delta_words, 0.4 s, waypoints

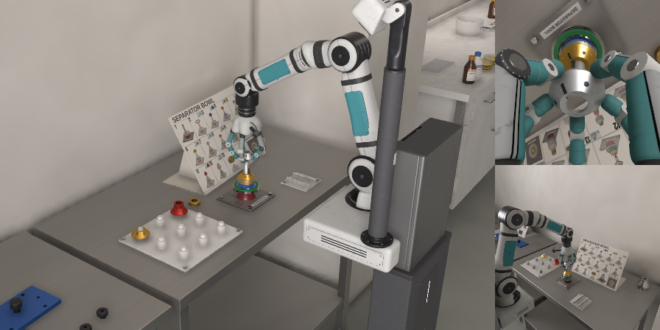R 4 969 2061, 0 100 0, -81 0 58, 53, tips 0 -35 146, 33 -11 146, 20 28 146, -21 28 146, -33 -11 146. Base. Camera 2007, 0 44 90, 100 -1 0

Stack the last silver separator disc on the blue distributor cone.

R left 1 down 18 near 1 tipaway 0 close 14t500508497i485505495m492489495r508488495l514505495 B500500500
